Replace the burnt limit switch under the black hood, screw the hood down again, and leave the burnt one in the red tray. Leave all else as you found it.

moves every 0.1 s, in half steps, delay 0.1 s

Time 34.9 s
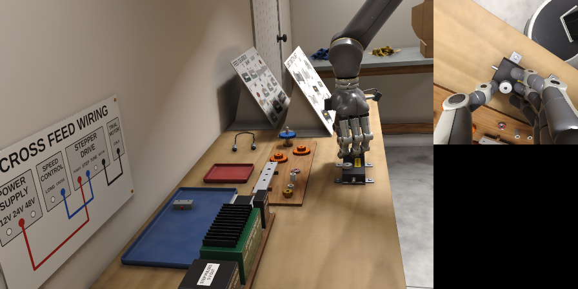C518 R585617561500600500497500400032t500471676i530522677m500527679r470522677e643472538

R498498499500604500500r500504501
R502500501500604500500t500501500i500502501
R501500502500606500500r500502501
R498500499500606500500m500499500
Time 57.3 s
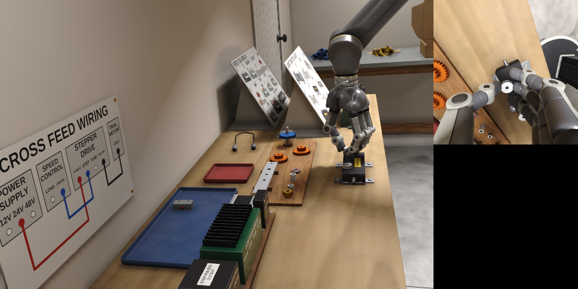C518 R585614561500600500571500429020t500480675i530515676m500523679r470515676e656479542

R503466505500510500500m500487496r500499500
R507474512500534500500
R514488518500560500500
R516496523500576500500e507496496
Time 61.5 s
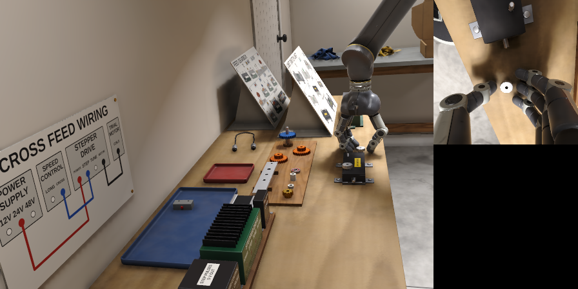C518 R602626586500600500417500556031t500474674i530524677m500529677r470524677e650481544

R500476500500512500500i500505501m500500501r500505501
R500466500500518500500
R501478498
hold
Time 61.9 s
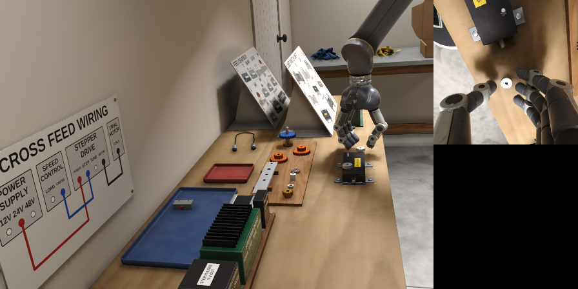C518 R602621586500600500423500563036t500470675i530529678m500529678r470529678e650478541

hold
R500498500500502500500
R501482498500512500500
R499466498500526500500
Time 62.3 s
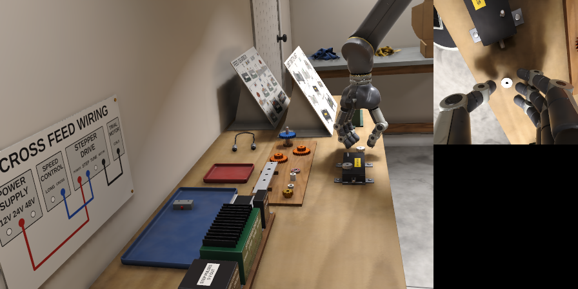C518 R602619585500600500425500566036t500469676i530529678m500529678r470529678e650476541

R495450495500546500500
R492446485500564500500
R487462473500576500500
R482484466500584500500e469470477
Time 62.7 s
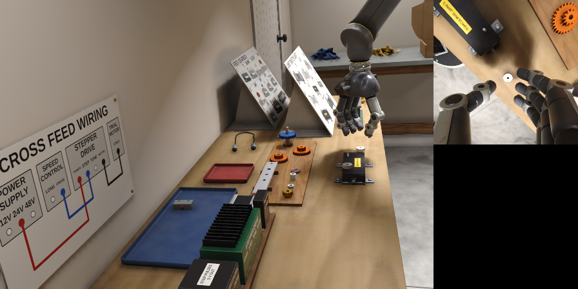C518 R600609582500600501462499593036t500469676i530529678m500529678r470529678e646467534

R480498461500586500500
R478500459500586500500
R477498456500588500500
R477500454499588502500
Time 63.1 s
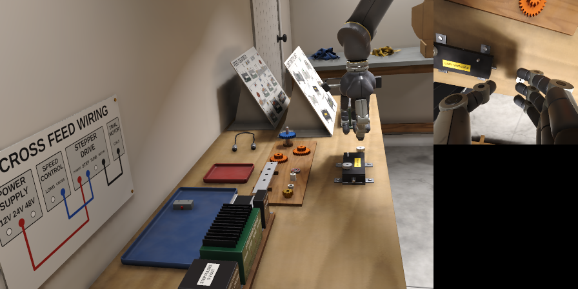C518 R595609573501600501528499596036t500469676i530529678m500529678r470529678e636461529

R479500457499586502500e461480477
R478500459500586500500e459482476
R478500459500586500500
R477500456500586500500
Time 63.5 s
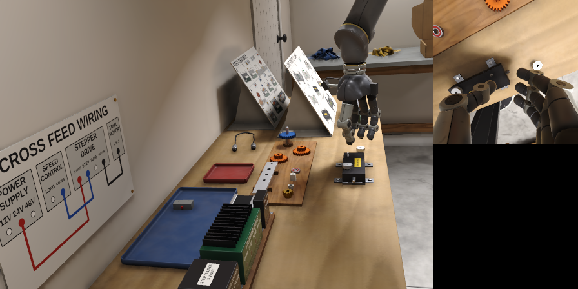C518 R591609564500600501581500558036t500469676i530529678m500529678r470529678e627457523

R479500457500586500500
R479498457500586500500
R477500456500586500500
R476500458500586500500e459490468
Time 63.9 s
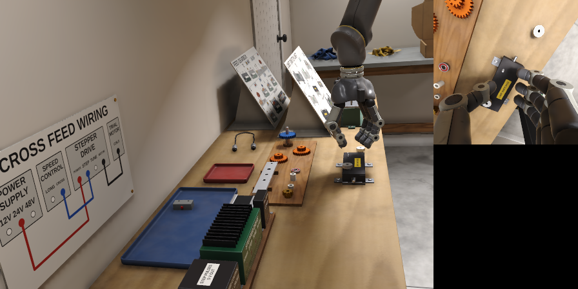C518 R586609554500600500600500495036t500469676i530529678m500529678r470529678e616454515

R479500457500586500500
R479500457500586500500
R476500458500586500500
R478500459498584499500
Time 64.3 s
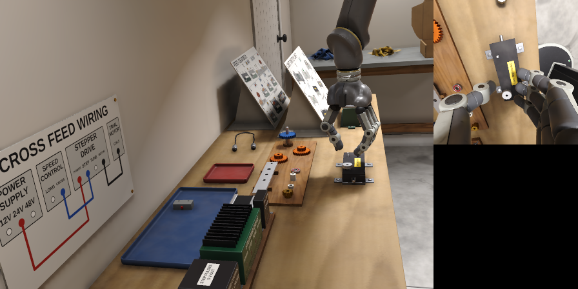C518 R581609545500600500575500434036t500469676i530529678m500529678r470529678e606452507

R483502464498574499500
R487504472500564500500
R489514478500544500500
R492526485500522500500e455518483
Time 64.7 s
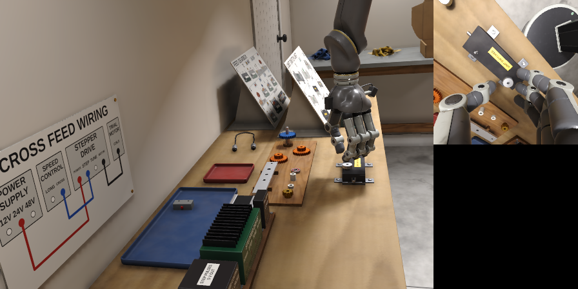C518 R578610538500600500536500407036t500469676i530529678m500529678r470529678e597453499

R497534495500508500500e463524500
R498534499500502500500e473524509
R500522500e485516510
R501508498
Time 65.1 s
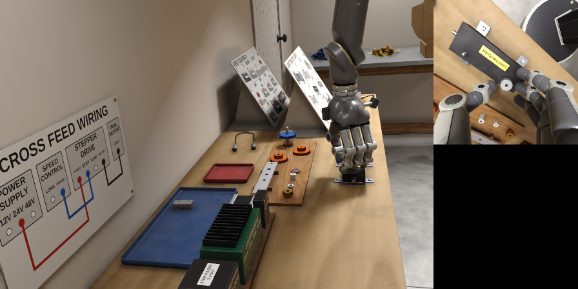C518 R577617537500600500532500405036t500469676i530529678m500529678r470529678e590457500

hold
hold
R500500500500498500500t500501500i500499500m500498500r500499500
R502500501500496500500t500509500i500490500m500490500r500491500
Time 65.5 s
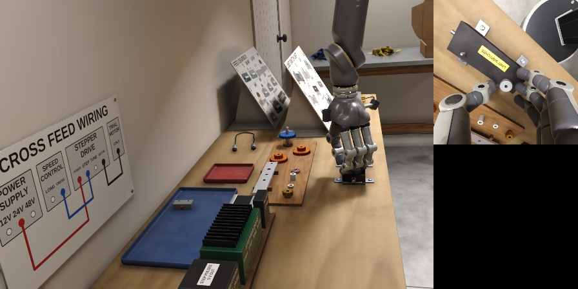C518 R577617537500600500533500406036t500469676i530529678m500529678r470529678e590457500

R502500501500494500500t500501500i500499500m500499500r500499500e493502494
R500500500500494500500t500506498i500497499m500498499r500497499e490502491
R498500499500492500500t500504500i500495500m500495500r500495500e493502494
R500500500500488500500i500496500m500496500r500496500e497502497
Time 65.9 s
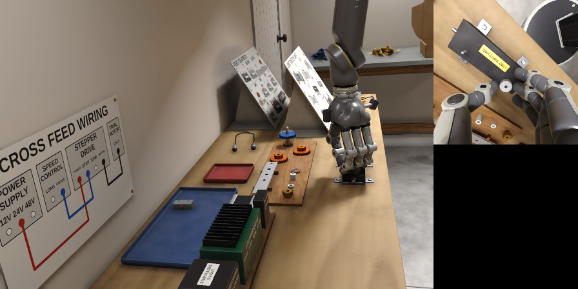C518 R577617537500600500538500407025t500475675i530523678m500524678r470524677e589458499

R502500501500480500500i500496500m500496500r500496500
R500500500500470500500t500499500i500500501m500499500r500501500
R500500500500452500500t500503499i500498500m500497499r500499500
R500500500500432500500t500508497i500496498m500495498r500497499
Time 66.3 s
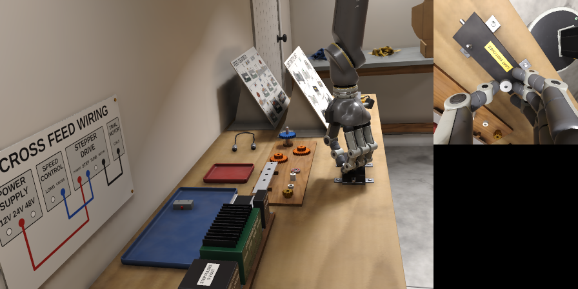C518 R577617537500600500559500419023t500476675i530521678m500522678r470521678e590457500

R500500500500414500500t500511497i500495498m500493498r500495499
R500500500500400500500t500510497
R502500501500394500500i500497499m500492498r500497499
R502500499500394500500t500509497m500491498r500497500
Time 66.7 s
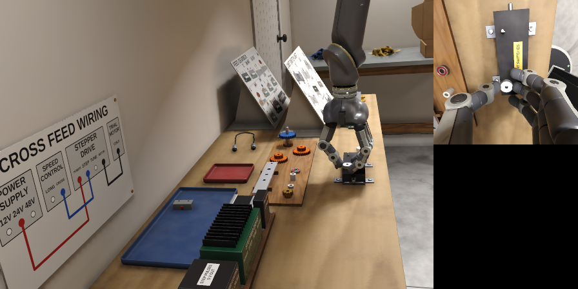C518 R577617537500600500598500480021t500478675i530516676m500523678r470517677e595457504

R502500501500394500500i500498500
R502500501500394500500r500499500
R502500501500394500500t500510497m500490497r500499499
R501500502500394500500i500499500e537502531
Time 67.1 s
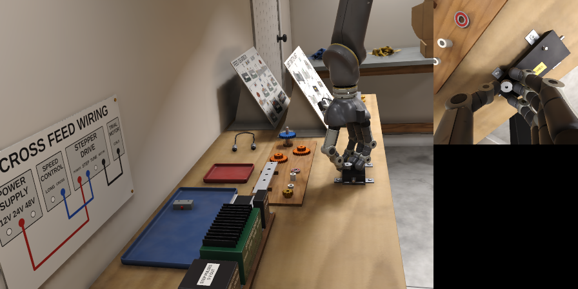C518 R577617537500600501581499558021t500479675i530514676m500523679r470514676e601456509

R501500502498394499500
R501500502498394501500
R501500502499394502500
R501500504500394500500
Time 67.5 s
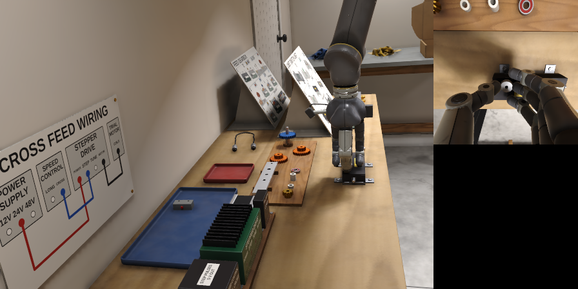C518 R577617536500600500513500599021t500479675i530513676m500523679r470514676e609457515

R499502504500394500500
R499502504500394500500
R499500504500394500500
R497500503500394500500
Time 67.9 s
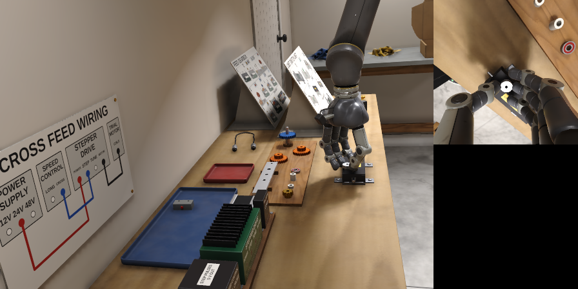C518 R578617537500600500436500577021t500479675i530513676m500523679r470514676e614458520

R497502503500394500500
R498502501500392500500
R498500501500392500500e540516530
R498502501498394499500
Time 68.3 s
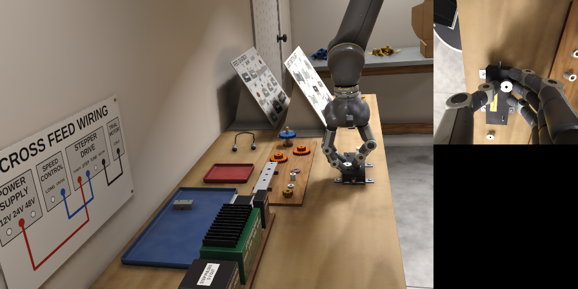C518 R578617537500600501400500505021t500478675i530513676m500523679r470514676e622460525

R498502501498394499500
R496502499500394500500
R496502499500396500500
R498502499500398500500
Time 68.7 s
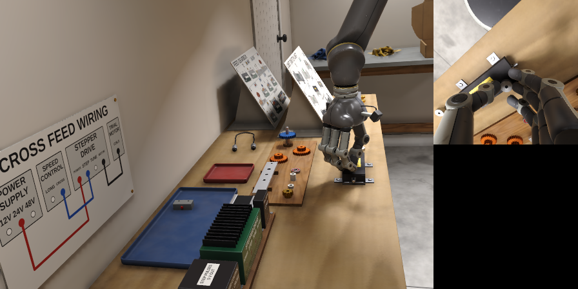C518 R578617537500600500428500431021t500479675i530513676m500523679r470514676e628463530

R499502498498398499500
R499502498498398499500
R499502498500400500500e523516515
R499502496500402500500
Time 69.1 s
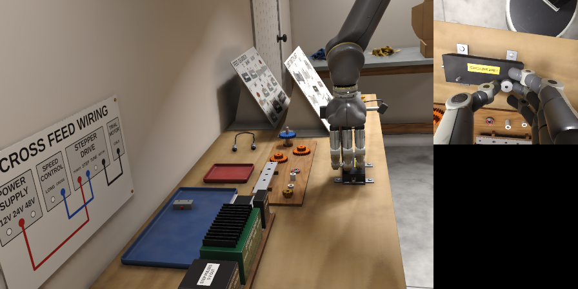C518 R577617537500600500497500400021t500479675i530513676m500523679r470514676e633466533

R501502496500402500500
R501502498500404500500
R501502498500404500500
R501502498498404499500e531526523
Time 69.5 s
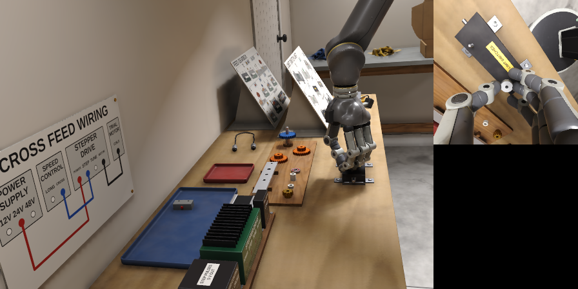C518 R577617537500600500566501425021t500479675i530513676m500523679r470514676e636468535

R502502499498416499500e542536528
R502502499500454500500e526524518
R502502499500486500500
R502502499
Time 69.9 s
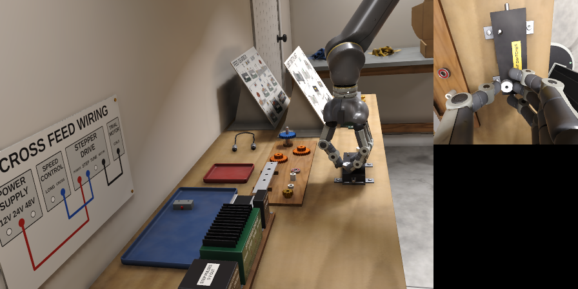C518 R577617537500600500590500457021t500479675i530513676m500523679r470514676e642473539

hold
Rt500506498m500493498
R502502499501504498500t500501500m500498500
R502502499501510498500t500499500i500501500m500501500r500501500
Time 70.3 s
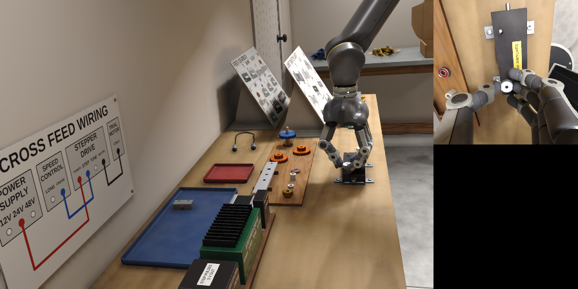C518 R577617537500600500590500456022t500478676i530513676m500523679r470514676e642473539

R502502499500518500500t500498500i500503500m500503500r500503500
R502502499500532500500t500497500i500504500m500504500r500504500
R502500501500560500500t500495500i500508501m500505500r500507501
R500500500500584500500t500494499i500509501m500502499r500508501
